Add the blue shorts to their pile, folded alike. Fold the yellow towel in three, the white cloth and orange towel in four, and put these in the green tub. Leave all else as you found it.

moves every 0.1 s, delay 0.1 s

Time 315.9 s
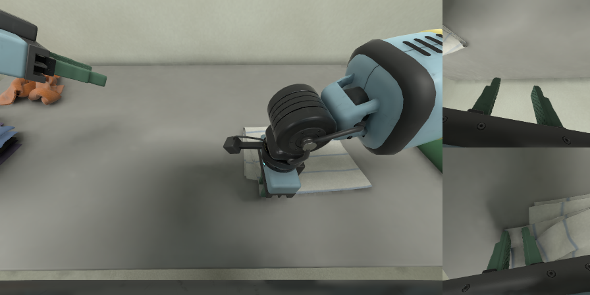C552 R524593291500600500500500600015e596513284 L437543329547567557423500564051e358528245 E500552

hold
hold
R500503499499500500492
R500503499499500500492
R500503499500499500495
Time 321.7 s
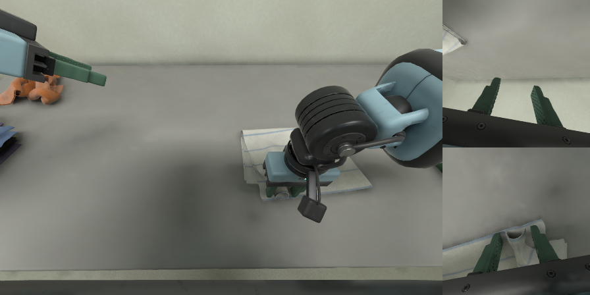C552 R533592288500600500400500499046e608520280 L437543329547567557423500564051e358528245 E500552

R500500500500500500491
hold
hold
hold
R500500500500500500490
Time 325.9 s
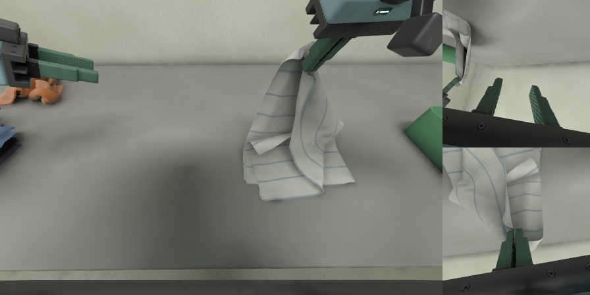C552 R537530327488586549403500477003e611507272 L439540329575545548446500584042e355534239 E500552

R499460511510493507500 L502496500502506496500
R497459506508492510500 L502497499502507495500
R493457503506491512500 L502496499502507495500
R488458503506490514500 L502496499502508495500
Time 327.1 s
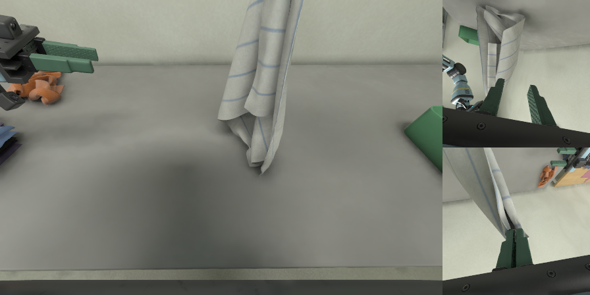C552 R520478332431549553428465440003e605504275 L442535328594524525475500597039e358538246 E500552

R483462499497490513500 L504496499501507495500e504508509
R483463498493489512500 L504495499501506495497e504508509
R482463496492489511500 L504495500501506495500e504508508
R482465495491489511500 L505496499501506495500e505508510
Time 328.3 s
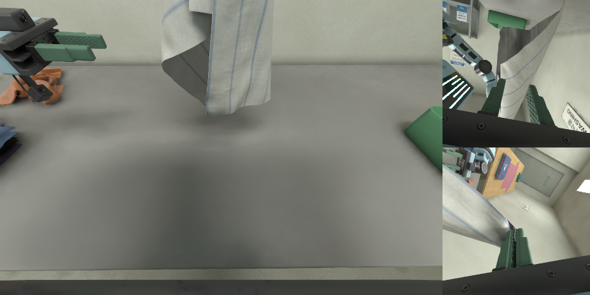C552 R500437326402518508481425437003e572489279 L447529327600504501499500600036e363546256 E500552

R500500501500500501500
L500500500
hold
hold
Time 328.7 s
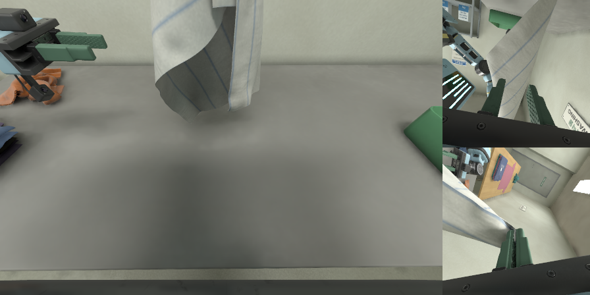C552 R500437326402517508482425437003e572489279 L447529327600504501499500600036e363546256 E500552

hold
E501492
E503468
E506435
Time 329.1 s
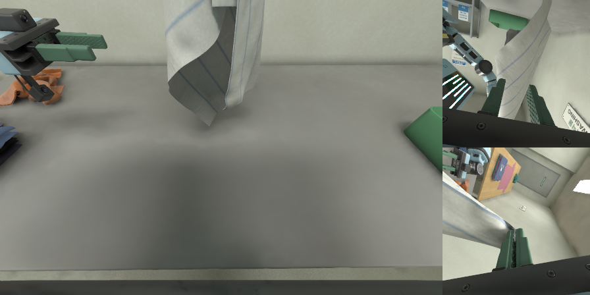C550 R500437325402517508481425437003e572490279 L448530326600504500500500600036e363546256 E500550

E508405
E509392
E508398
E506425
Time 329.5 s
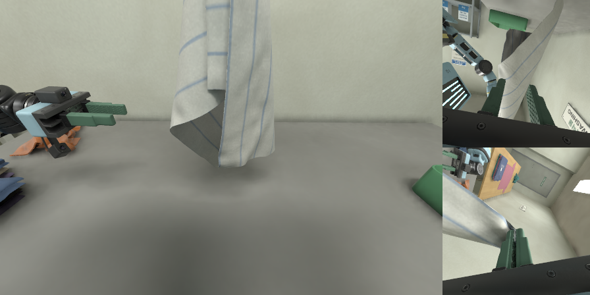C529 R503445322402517512479425438003e574498273 L451538325600504497503500600036e364554258 E502529

hold
hold
hold
hold
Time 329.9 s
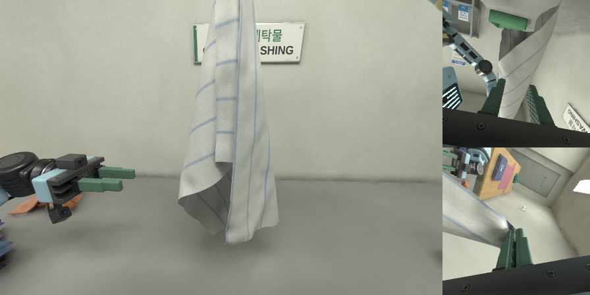C518 R505450321402517514478425438003e574503271 L453543325600504495505500600036e365559259 E503517

hold
hold
hold
hold
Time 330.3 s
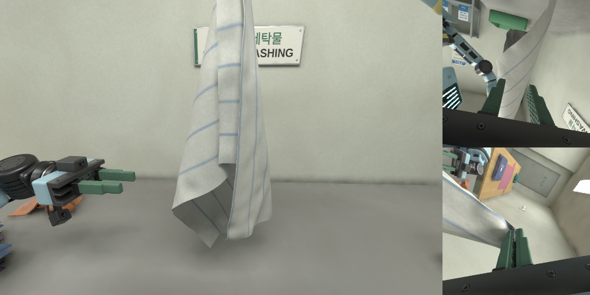C517 R505450321402517514478425438003e574503271 L453543325600504495505500600036e365559259 E503517

hold
hold
hold
hold
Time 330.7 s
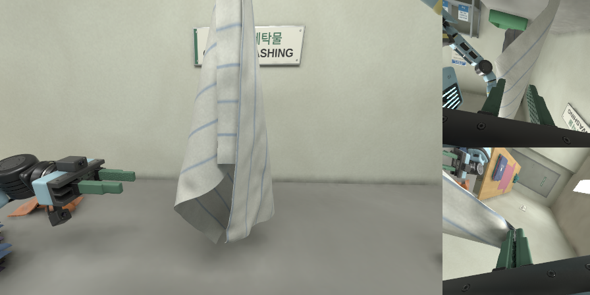C517 R505450321402517514478425438003e574503271 L453543325600504495505500600036e365559259 E503517

hold
hold
hold
hold
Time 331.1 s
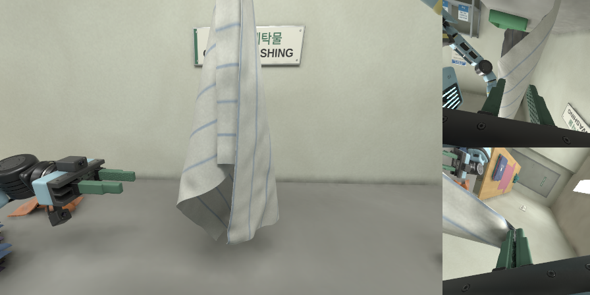C517 R505450321402517514478425438003e574503271 L453543325600504495505500600036e365559260 E503517

hold
hold
hold
hold
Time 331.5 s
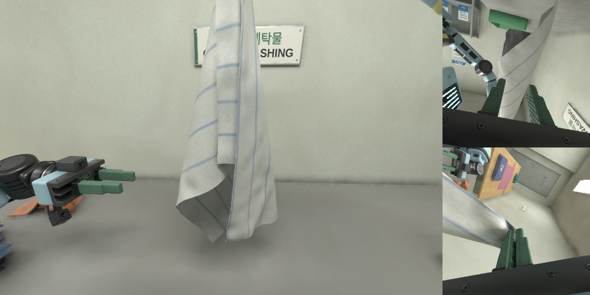C517 R505450321402517514478425438003e574503271 L453543325600504495505500600036e365559260 E503517

hold
hold
hold
hold
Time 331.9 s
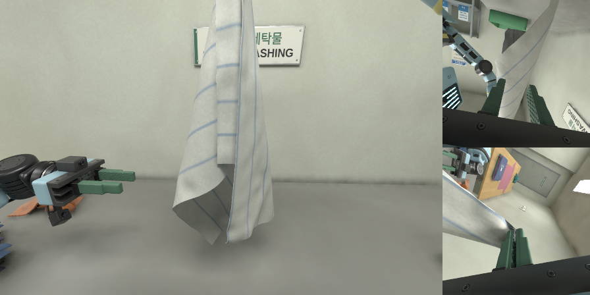C517 R505450321402517514478425438003e574503271 L453543325600504495505500600036e365559260 E503517

hold
hold
hold
hold
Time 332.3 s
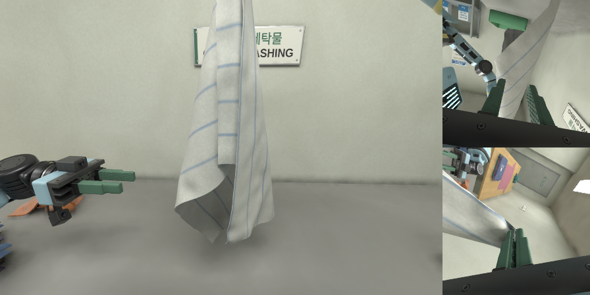C517 R505450321402517514478425438003e574503271 L453543325600504495505500600036e365559260 E503517

hold
hold
hold
hold
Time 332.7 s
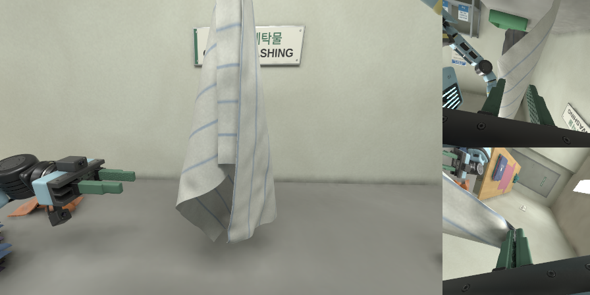C517 R505450321402517514478425438003e574503271 L453543325600504495505500600036e365559260 E503517

hold
hold
hold
hold
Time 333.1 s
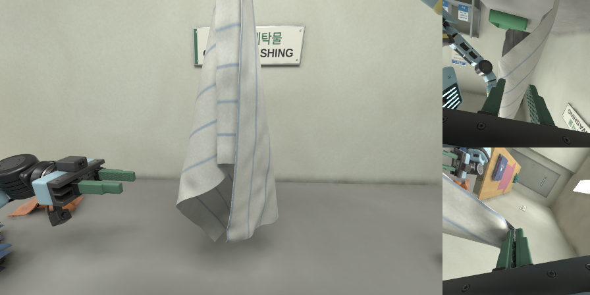C517 R505450321402517514478425438003e574503271 L453543325600504495505500600036e365559260 E503517

hold
hold
hold
hold
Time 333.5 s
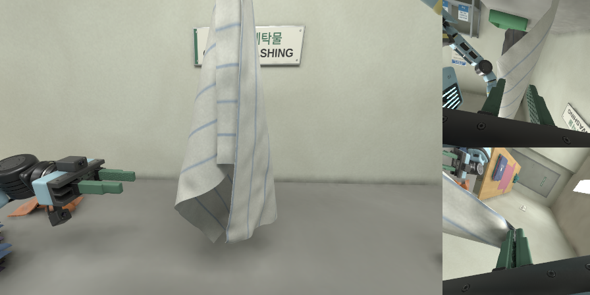C517 R505450321402517514478425438003e574503271 L453543325600504495505500600036e365559260 E503517

hold
hold
hold
hold
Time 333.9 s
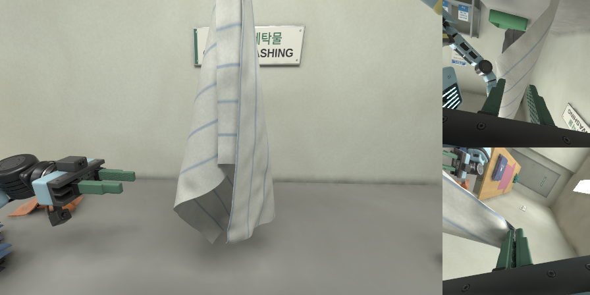C517 R505450321402517514478425438003e574503271 L453543325600504495505500600036e365559260 E503517

hold
L503495494500496500500e496505493
L507489487500492501500e491504485
L512483481500487501500e487500478
L516480478500484502500e487495477
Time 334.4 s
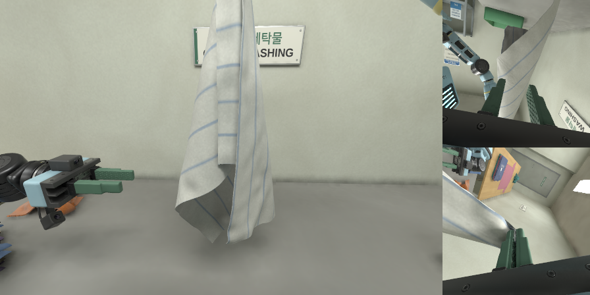C517 R505450321402517514478425438003e574503271 L456537319599505510490500600036e362560254 E503517

L520481479499483502500e489492480
L522481481499484502497e493487487
L524483484500485502500e496483493
L526485486500487501500e499479499
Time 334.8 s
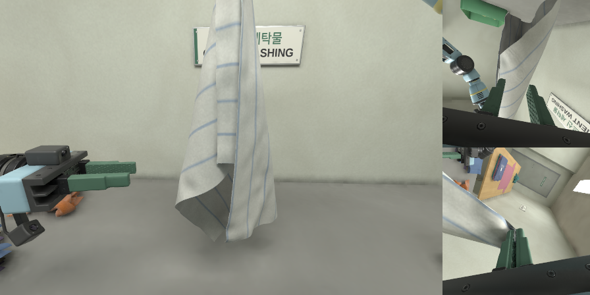C517 R505450321402517514478425438003e574503271 L465530312595508530470500595033e358555248 E503517

L525488488499489500500
L523491491499491500500
L522492493500492500500
L522493494500493500500
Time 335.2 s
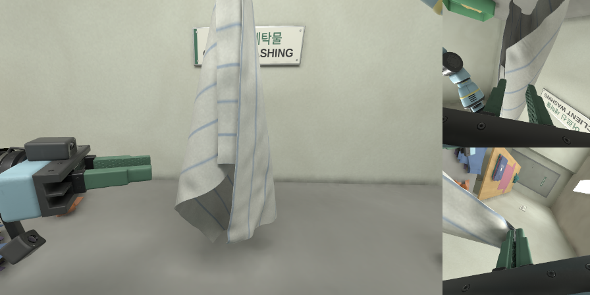C517 R505450321402517514478425438003e574503271 L476525307590508543456499590033e360546251 E503517

L520493495499493500500
L515495497499495500500
L507497499500497500500
hold
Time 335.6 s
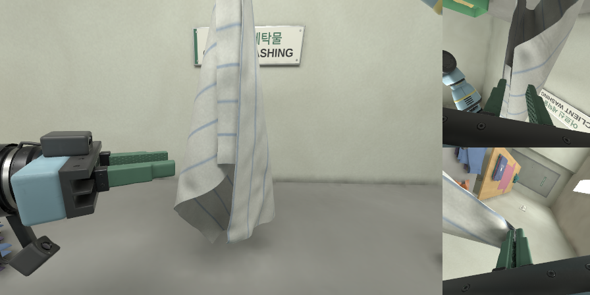C517 R505450321402517514478425438003e574503271 L482523305587509548451500587033e363543256 E503517

hold
hold
hold
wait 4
L505500500500500500497e504496504
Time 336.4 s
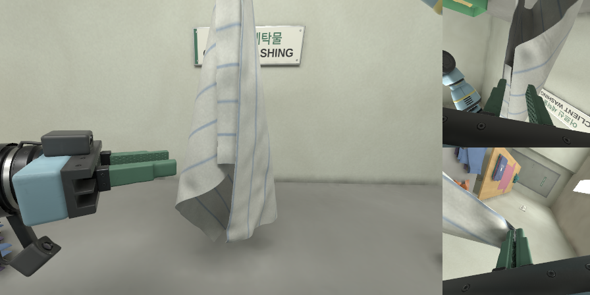C517 R505450321402517514478425438003e574503271 L481523305587509549451500587033e363543256 E503517

L511500500500499500495e508494510
L517500501500498500500
L520501501500498500497
L520501502500498500500
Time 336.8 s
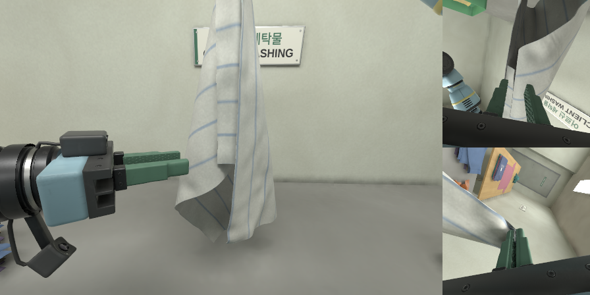C517 R505450321402517514478425438003e574503271 L488524306586509550449500586025e368541263 E503517

L519500503
L518499507
L517500510
L513500511
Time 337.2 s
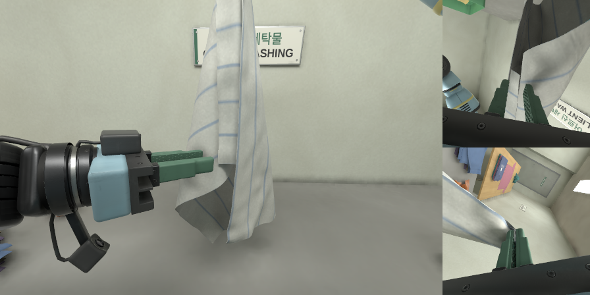C517 R505450321402517514478425438003e574503271 L496524308585509551449500586025e375541271 E503517

L508500509
hold
L501500501
hold
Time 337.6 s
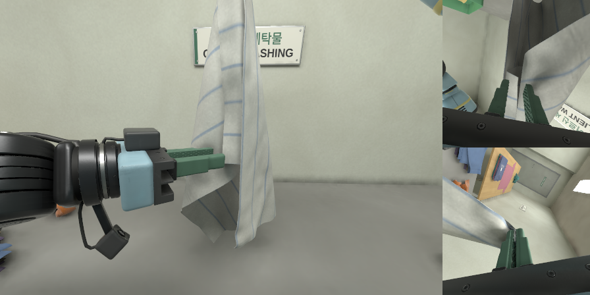C517 R505450321402517514478425438003e575503271 L498524311585509551448500586025e377541273 E503517

L500500500
hold
hold
hold
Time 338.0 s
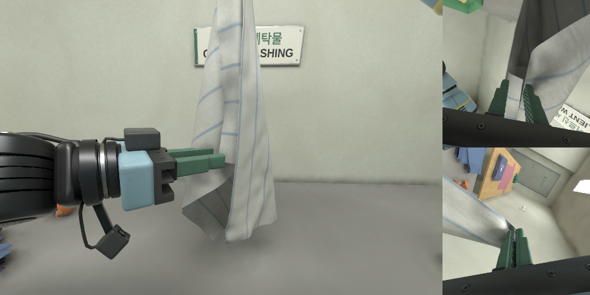C517 R505450321402517514478425438003e575503271 L498524311585509551448500586025e377541273 E503517

hold
hold
hold
hold
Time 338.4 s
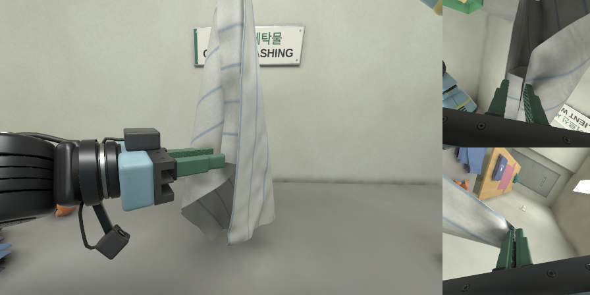C517 R505450321402517514478425438003e575503271 L498524311585509551448500586025e377541273 E503517

hold
hold
hold
hold
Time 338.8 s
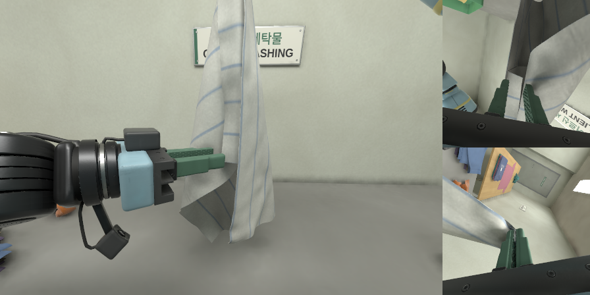C517 R505450321402517514478425438003e575503271 L498524311585509551448500586025e377541273 E503517

hold
hold
hold
L501500501500496500500
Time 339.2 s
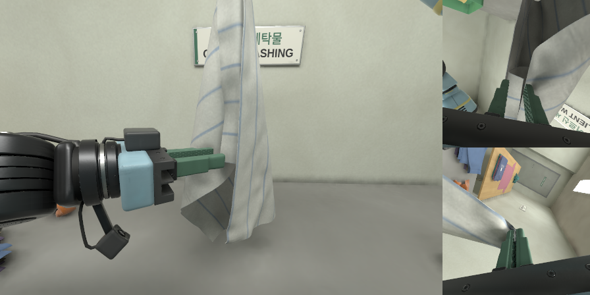C517 R505450321402517514478425438003e575503271 L498524311585509552448500585025e377541273 E503517

L501500502500491500500
L503500503500487500500
L503500505500485500500e517494514
L504499506500489500500e516494512
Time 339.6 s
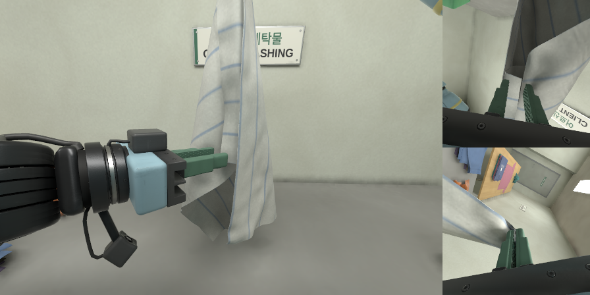C517 R505450321402517514478425438003e574503271 L499524312574509567433500574025e383540278 E503517

L506499507e512496508
L507500507e510499506
L508500508e509500506
L507500507500500500500e507500505
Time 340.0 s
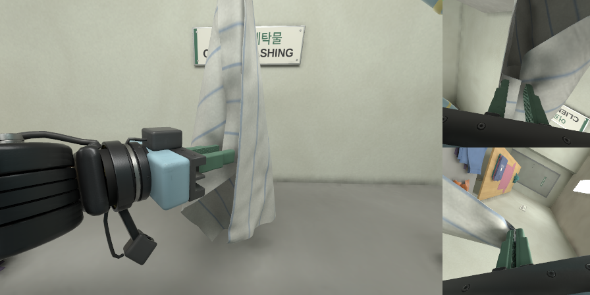C517 R505450321402517514478425438003e574503271 L502523315573509568432500573025e387539281 E503517

L505500505e505499503
L503501502
hold
hold
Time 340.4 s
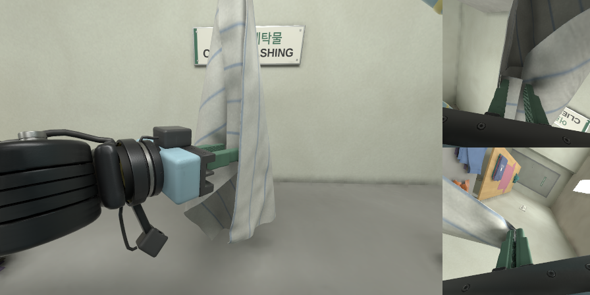C517 R505450321402517514478425438003e574503271 L504523316573509568432500573025e389539282 E503517

hold
hold
hold
hold
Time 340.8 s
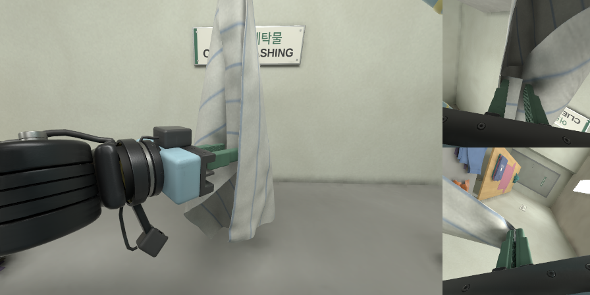C517 R505450321402517514478425438003e574503271 L504523316573509568432500573025e388539282 E503517

hold
hold
hold
hold
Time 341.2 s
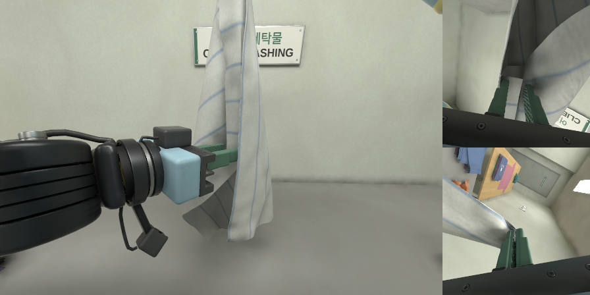C517 R505450321402517514478425438003e574503271 L504523316573509568432500573025e388539282 E503517

hold
hold
R502500502 L491500492500502500500
R504500504 L482502484500505500503
R505499506 L477507480500509500500
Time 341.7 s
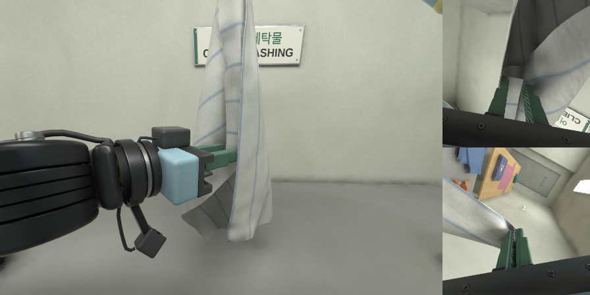C517 R506450322402517514478424438003e574502270 L501523314574509566433500575026e383540278 E503517

R507499509 L477515481499511501500
R509500510 L480528485498512502500
R509500510 L486540490498512503503e473516473
R508500508 L493545495498510503500e483515481
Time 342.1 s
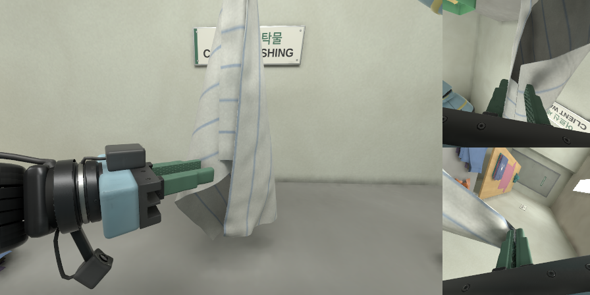C517 R510450326402517514478425438003e570499269 L491535307585512552448500585031e370546266 E503517

R507500505 L498545499498507503500
R507500504e484488491 L502544504499505503500
R506501503e484488490 L503542507499504502500
R503499501e488491491 L503534507499503502500
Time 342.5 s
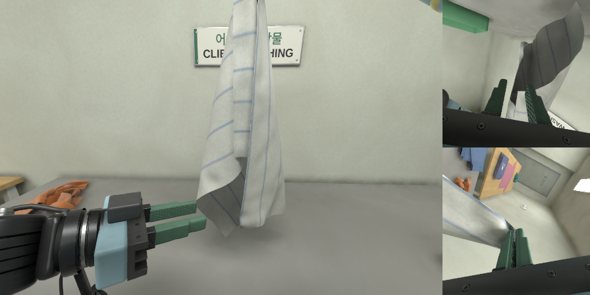C517 R512450328402517513478425438003e564495266 L491553307588516544455500589031e368554264 E503517

R502500500e492491492 L503524506499502501500
Re495494494 L502513504
R499503501
hold
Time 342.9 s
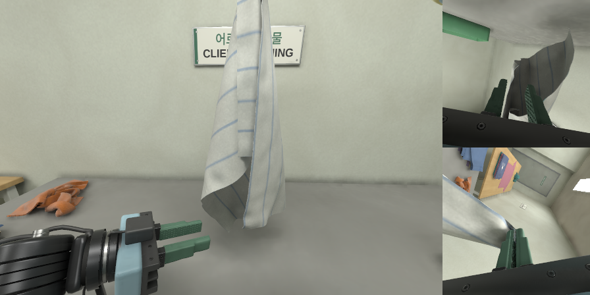C517 R513450328402517513479425438003e562493263 L492560309589517542457500590031e368557265 E503517

hold
hold
hold
hold
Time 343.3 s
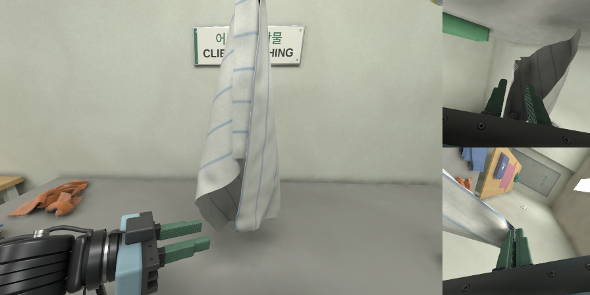C517 R513450328402517514478425438003e561493263 L492560309589517542457500590031e368557265 E503517

hold
hold
hold
hold
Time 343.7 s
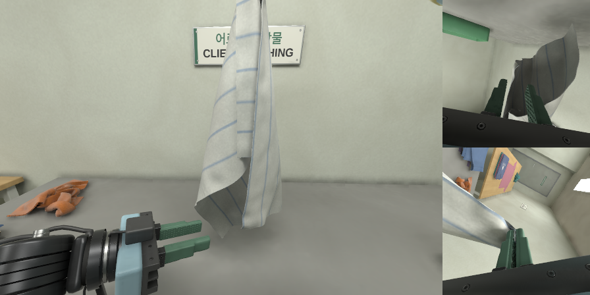C517 R513450328402517514478425438003e561493263 L492560309589517542457500590031e368557265 E503517

hold
hold
hold
hold
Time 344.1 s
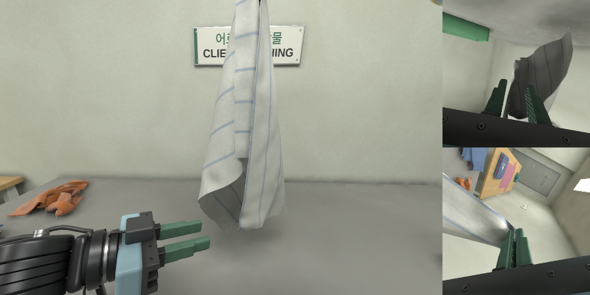C517 R513450328402517514478425438003e561493263 L492560309589517542457500590031e368557265 E503517

hold
hold
hold
hold
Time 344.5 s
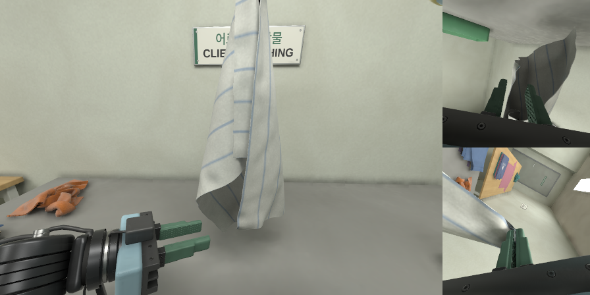C517 R513450328402517514478425438003e561493263 L492560309589517542457500590031e368557265 E503517

hold
hold
hold
hold
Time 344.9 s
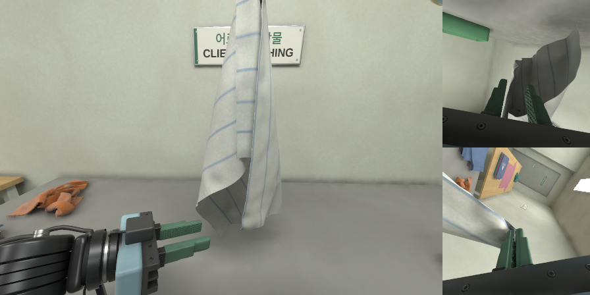C517 R513450328402517514478425438003e561493263 L492560309589517542457500590031e368557265 E503517

hold
hold
hold
hold
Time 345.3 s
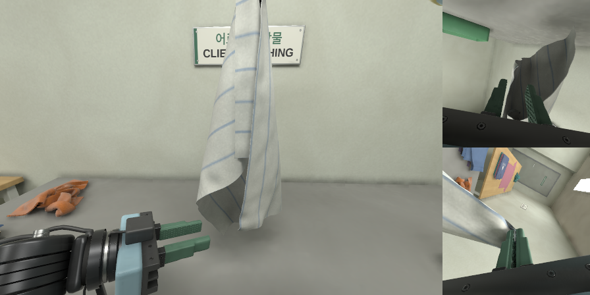C517 R513450328402517514478425438003e561493263 L492560309589517542457500590031e368557265 E503517

hold
hold
hold
hold
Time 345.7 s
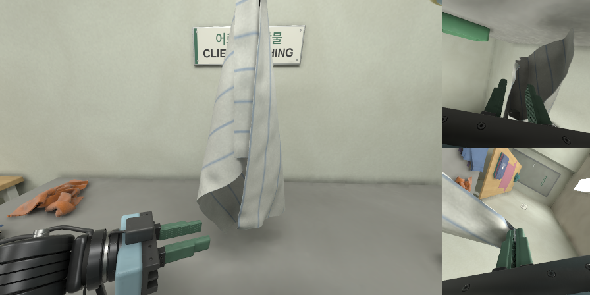C517 R513450328402517514478425438003e561493263 L492560309589517542457500590031e368557265 E503517

hold
hold
hold
hold
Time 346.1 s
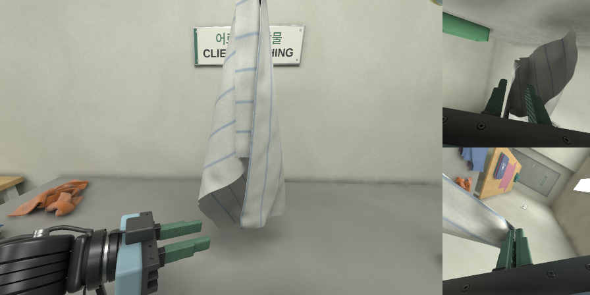C517 R513450328402517514478425438003e561493263 L492560309589517542457500590031e368557265 E503517

hold
hold
hold
hold
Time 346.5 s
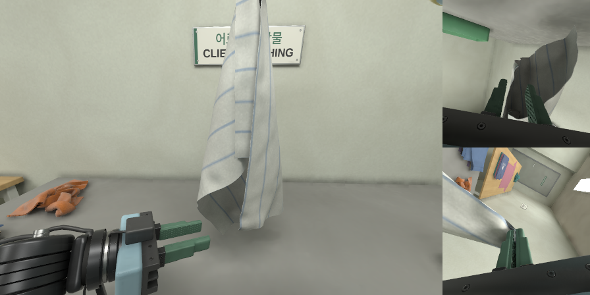C517 R513450328402517514478425438003e561493263 L492560309589517542457500590031e368557265 E503517

hold
hold
hold
L505502504500502500500
